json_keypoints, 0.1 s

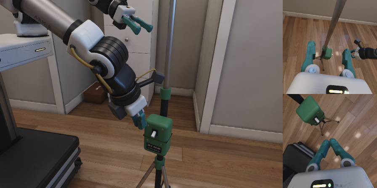R 638 -191 647, 28 32 -91, 76 -65 1, 0. L 600 14 858, 83 -23 -50, -27 -96 0, 72. Camera 715 -583 904, -17 90 -41, 98 20 2
{"right": {"points": [604.4, -228.8, 756.4, 629.9, -184.3, 647.4, 645.1, -197.3, 647.6]}, "left": {"points": [500.2, 42.1, 918.1, 587.6, -30.3, 857.7, 612.6, 58.2, 857.9]}}

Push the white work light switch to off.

{"done": true}
